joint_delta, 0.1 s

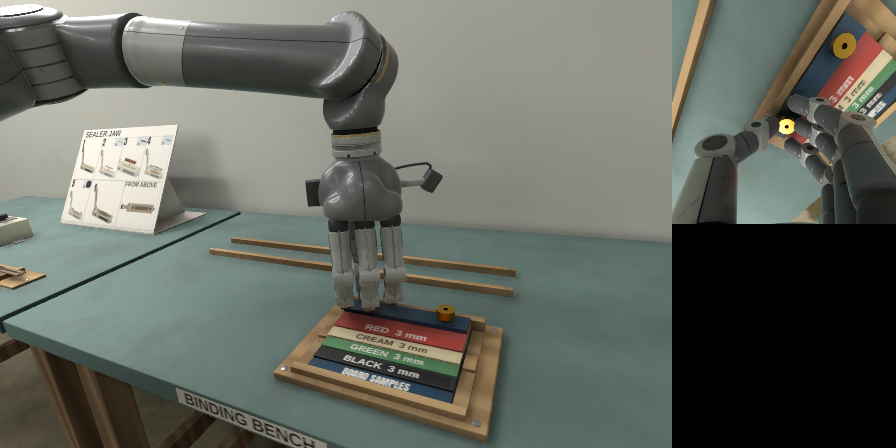R joints -14 69 -84 99 40 97 44, 512 -332 57, 0 -1 -100, -91 -41 0, 16, tips 0 -18 175, 30 13 177, 0 22 179, -30 12 176. Torso joints 619. Base. Camera 76 -487 302, 87 38 -31, 38 -92 -8

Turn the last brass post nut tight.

R500553455499517573709485t500501500i500501501m500493498r500501501 T499 B500500500
